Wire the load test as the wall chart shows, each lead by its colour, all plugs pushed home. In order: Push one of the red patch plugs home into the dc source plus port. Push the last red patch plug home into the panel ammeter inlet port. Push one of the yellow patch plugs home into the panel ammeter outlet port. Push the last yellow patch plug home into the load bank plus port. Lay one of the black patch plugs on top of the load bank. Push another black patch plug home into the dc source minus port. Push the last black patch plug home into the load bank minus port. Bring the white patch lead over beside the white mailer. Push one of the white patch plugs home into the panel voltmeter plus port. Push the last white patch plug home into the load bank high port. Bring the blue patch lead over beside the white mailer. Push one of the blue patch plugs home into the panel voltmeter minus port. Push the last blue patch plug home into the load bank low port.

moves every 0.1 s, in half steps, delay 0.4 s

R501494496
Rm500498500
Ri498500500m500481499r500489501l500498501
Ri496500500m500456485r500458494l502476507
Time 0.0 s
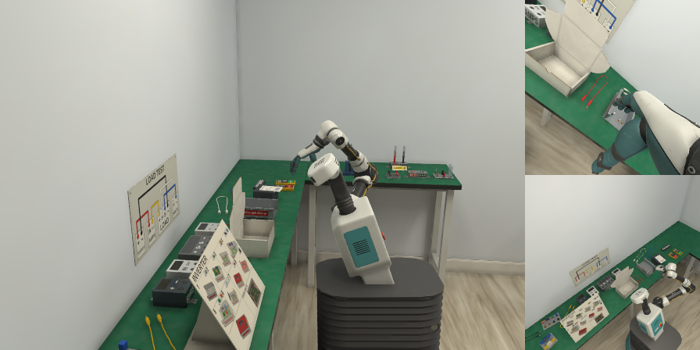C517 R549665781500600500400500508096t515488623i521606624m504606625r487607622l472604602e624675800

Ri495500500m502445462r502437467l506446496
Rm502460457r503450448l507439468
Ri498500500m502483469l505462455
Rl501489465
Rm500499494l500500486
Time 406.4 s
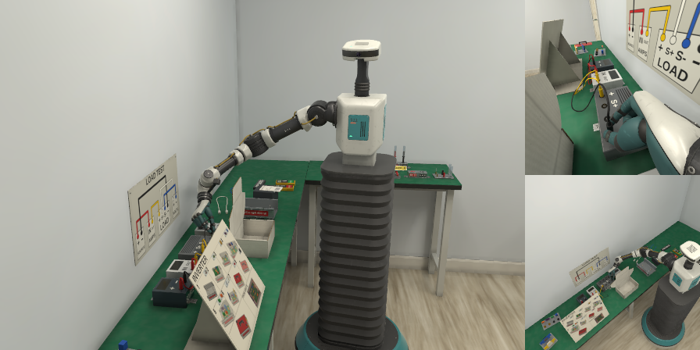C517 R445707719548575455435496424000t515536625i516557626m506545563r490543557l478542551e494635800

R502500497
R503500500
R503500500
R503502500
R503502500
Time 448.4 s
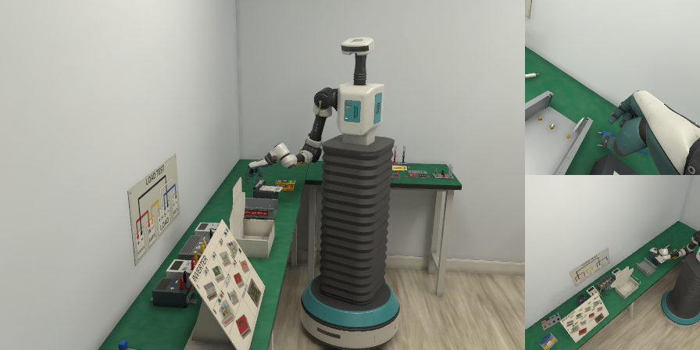C517 R485697853470595496405471514010t515528624i515564626m506544574r490540566l479539560e570674915

R510508629516514522500
R512508628514514521500
R512508625514512521500
R514506622513510520500
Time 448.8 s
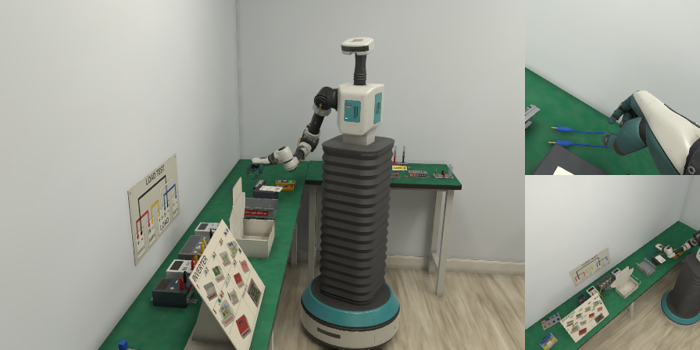C517 R485698880454588511415452521008t515530624i516563625m506543574r490540566l478539560e569663938

R513504614511510519500
R512500595507508513500
R509498570505504509500
R505498539504502505500
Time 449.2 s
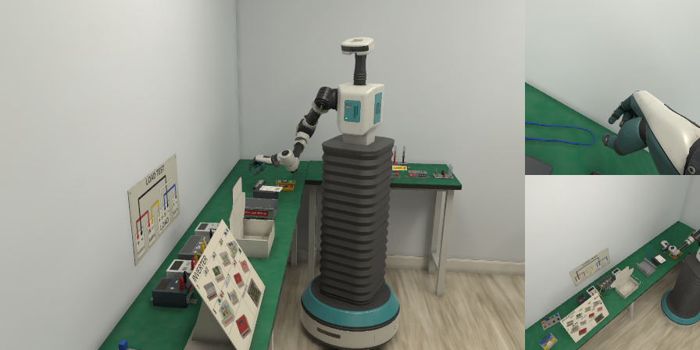C517 R486699907442578524425438523008t515530624i516564625m506543574r490540566l478539560e567647955

R503498512503502502500
hold
hold
hold
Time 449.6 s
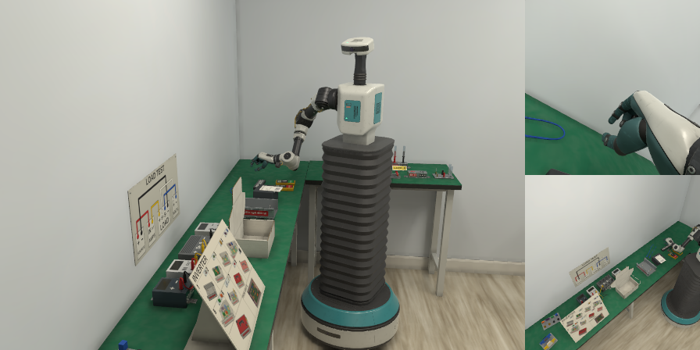C517 R488700928436570531433429522008t515530624i516564625m506543574r490540566l478539560e565635963

hold
R500498497
R498500496
hold
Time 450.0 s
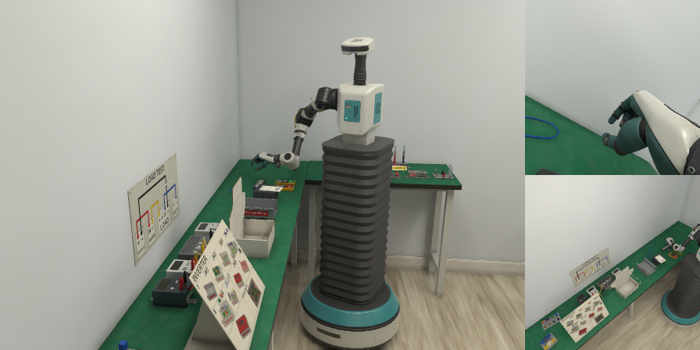C517 R489700930435569532434428522008t515530624i516564625m506543574r490540566l478539560e565634963

R501498496
hold
hold
hold
B501501500
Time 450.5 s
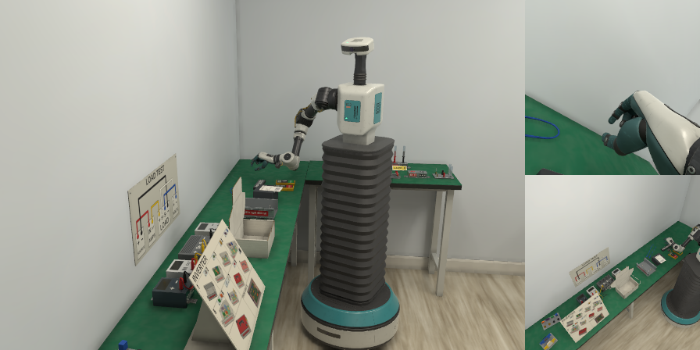C517 R488700930435569532434428522008t515530624i516564625m506543574r490540566l478539560e565635963

B505503499
B510506499
B516510498
B522514497
B526517496
B531520496
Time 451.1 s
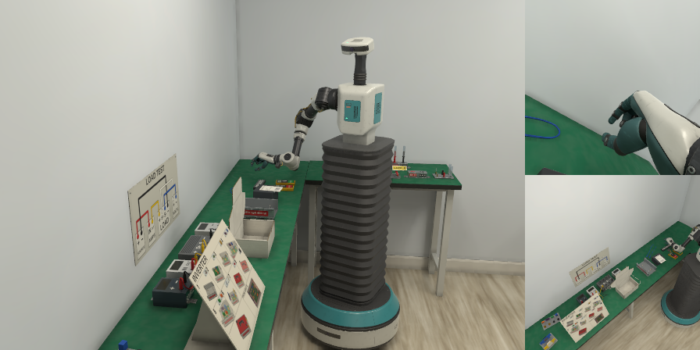C517 R489700929436569532434428522008t515530624i516564625m506543574r490540566l478539560e565635962

B535522496
B539525495
B544528494
B547530494
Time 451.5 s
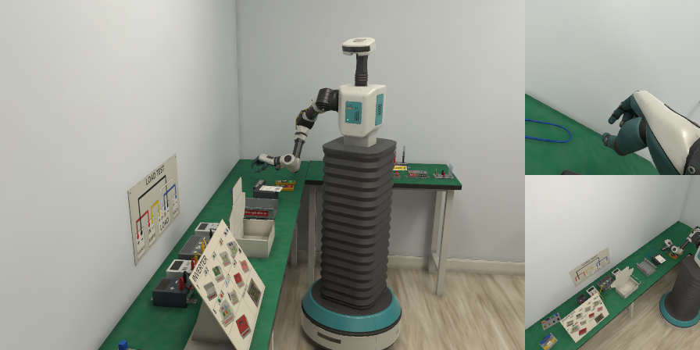C517 R489700919436569533434428523008t515530624i516564625m506543574r490540566l478539560e566635952

B551532494
B554534493
B555534493
B557536493
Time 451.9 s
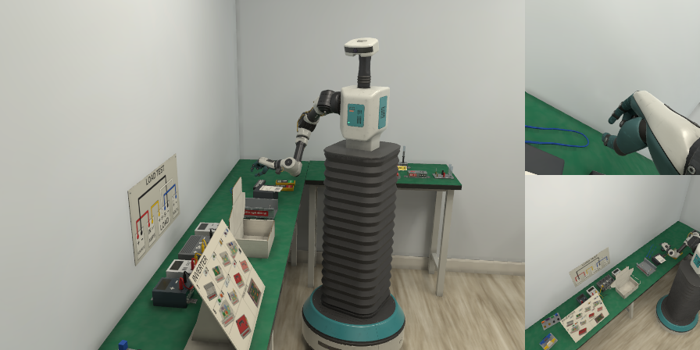C517 R489700899436569534435428524008t515530624i516564625m506543574r490540566l478539560e567635933

B559537492
B559537492
B559537492
B559537493
